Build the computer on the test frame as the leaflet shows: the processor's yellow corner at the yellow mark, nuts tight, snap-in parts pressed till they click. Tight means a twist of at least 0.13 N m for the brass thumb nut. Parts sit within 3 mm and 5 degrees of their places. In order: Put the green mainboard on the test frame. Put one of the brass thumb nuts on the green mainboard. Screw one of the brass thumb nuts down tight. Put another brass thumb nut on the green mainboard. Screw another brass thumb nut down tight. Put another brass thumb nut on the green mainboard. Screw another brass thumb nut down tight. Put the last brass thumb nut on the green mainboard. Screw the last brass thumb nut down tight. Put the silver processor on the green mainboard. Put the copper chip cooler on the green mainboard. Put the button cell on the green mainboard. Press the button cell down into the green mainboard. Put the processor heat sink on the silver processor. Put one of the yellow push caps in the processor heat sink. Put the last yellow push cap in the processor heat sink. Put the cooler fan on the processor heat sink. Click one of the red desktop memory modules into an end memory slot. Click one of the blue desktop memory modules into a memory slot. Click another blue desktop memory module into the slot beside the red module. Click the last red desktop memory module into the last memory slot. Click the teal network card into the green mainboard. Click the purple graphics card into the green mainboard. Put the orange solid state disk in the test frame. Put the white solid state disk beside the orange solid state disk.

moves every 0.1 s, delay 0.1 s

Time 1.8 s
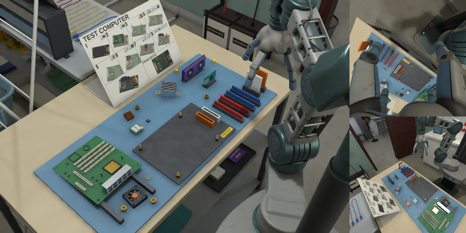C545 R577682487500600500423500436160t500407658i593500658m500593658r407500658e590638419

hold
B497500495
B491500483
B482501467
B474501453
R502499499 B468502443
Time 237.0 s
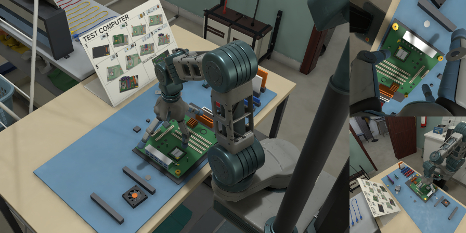C545 R500736469502600500442502582116t500433657i624500638m500569658r376500638e534629423

R467512452501509498500t500512500m500488500e488507483
R470517457501508499500t500512500m500488500
R476523464502507499500t500512500m500488500
R483526476501505500500t500512500m500488500
R492524489t500512500m500488500
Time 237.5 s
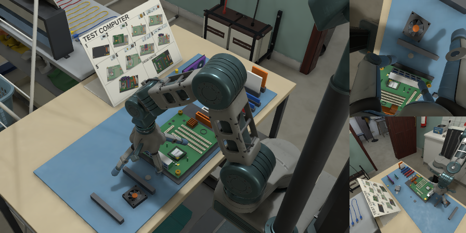C545 R484744445507600503457500590080t500453658i624500638m500551658r376500638e526632415

R498516497t500512500m500487500
Rt500512500m500487500
R500501501t500512500m500487500
Rt500512500m500487500
Rt500512500m500487500
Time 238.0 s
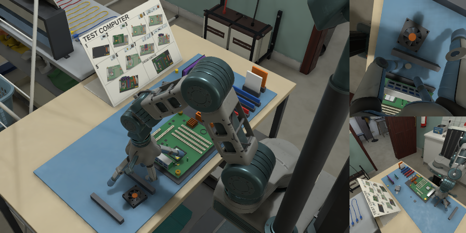C545 R482751442506600503458500591042t500472658i624500638m500532658r376500638e522635416

Rt500506500m500488500
Rt500504500m500494500
Rt500502499m500497499
Rt500501500m500498500
Rm500498500
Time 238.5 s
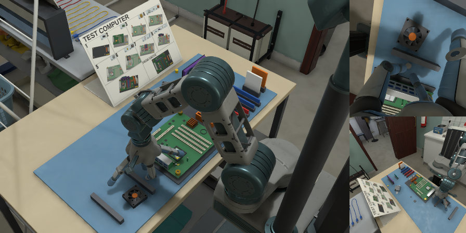C545 R482751443506600503458500591015t500483657i624500638m500518658r376500638e522635416

hold
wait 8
R500506501500501500500
R501513501
R501515501
R500512500
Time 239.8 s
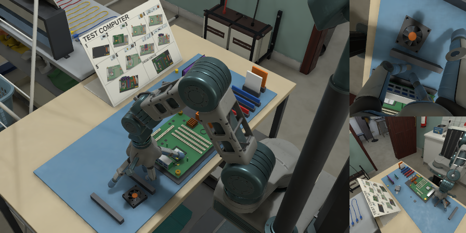C545 R482755443506600503459500591014t500483658i624500638m500517658r376500638e520636417

R500507500
hold
hold
Rt500506500m500494500
hold
